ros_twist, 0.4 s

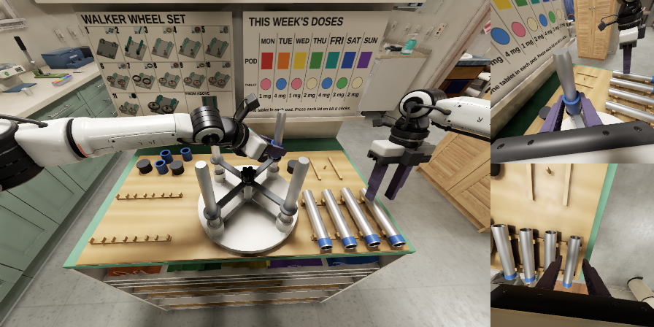R 437 -416 78, -26 0 -97, 0 -100 0, 50. L 565 -124 163, 42 -70 -58, -86 -51 0, 36. Base. Head -3 44. Camera 152 -4 499, 72 -3 -69, -5 -100 0

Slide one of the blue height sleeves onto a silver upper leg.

right_twist: {linear: {x: 0.000, y: 0.000, z: 0.000}, angular: {x: 0.00, y: 0.00, z: 0.00}}
right_gripper: {position: 0.050}
left_twist: {linear: {x: 0.000, y: -0.001, z: -0.019}, angular: {x: 0.00, y: 0.00, z: 0.00}}
left_gripper: {position: 0.001}
cmd_vel: {linear: {x: 0.000, y: 0.000}, angular: {z: 0.000}}
head: {pan: 0.00, tilt: 0.00}
